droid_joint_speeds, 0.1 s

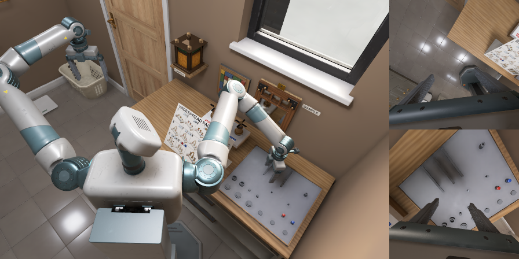R joints 95 12 115 119 99 65 136, 309 -606 135, 0 0 -100, -100 -3 0, 96. L joints 129 44 -112 89 -63 98 -139, 605 322 514, 0 0 -100, 0 -100 0, 128. Torso joints 822. Base. Camera -328 -185 1279, 63 -1 -78, 2 -100 2

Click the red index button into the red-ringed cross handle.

[-0.17, 0.54, 0.07, -0.03, 0.18, 0.05, -0.03, 0.25, 0.00, 0.00, 0.00, 0.00, 0.00, 0.00, 0.00, 0.00, 0.000, 0.000, 0.000, 0.00]
